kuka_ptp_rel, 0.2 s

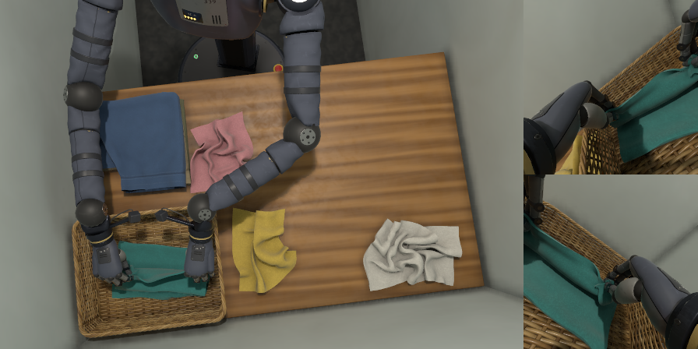R joints 58 15 -40 52 40 -37 4, 807 -130 77, 37 17 -91, 87 26 41, 0, tips 19 49 121, 23 62 127, 4 55 126, -12 48 121, -28 51 109. L joints 68 14 -73 66 11 -56 71, 773 61 90, 42 -1 -91, -90 -7 -42, 0, tips 17 -41 125, 22 -54 127, 4 -47 126, -13 -47 121, -28 -49 109. Torso joints 641. Base. Camera 579 216 1169, -9 -1 -100, -15 99 0

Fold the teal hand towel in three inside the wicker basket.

R: PTP_REL {A1 -1.12, A2 1.02, A3 0.01, A4 2.18, A5 0.26, A6 -1.86, A7 0.56}
L: PTP_REL {A1 -1.07, A2 0.27, A3 -0.06, A4 1.92, A5 -0.20, A6 -2.16, A7 0.55}
L: GRIP(0.4)
